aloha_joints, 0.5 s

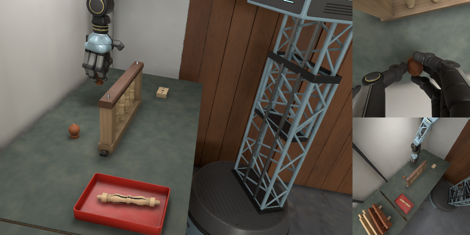R joints 8 68 -6 88 13 24 -76, 756 -150 139, 2 0 -100, 59 81 1, 31, tips 0 -19 174, 30 11 174, 0 35 180, -30 11 174. Torso joints 808. Camera 772 954 571, -28 -83 -49, -96 25 13
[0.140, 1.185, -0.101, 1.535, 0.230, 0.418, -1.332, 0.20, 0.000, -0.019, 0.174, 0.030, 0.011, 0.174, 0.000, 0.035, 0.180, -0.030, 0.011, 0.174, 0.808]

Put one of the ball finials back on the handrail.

[0.205, 0.962, -0.010, 1.659, 0.008, 0.513, -1.672, 0.11, 0.000, -0.017, 0.173, 0.030, 0.017, 0.176, 0.000, 0.016, 0.175, -0.030, 0.017, 0.176, 0.810]
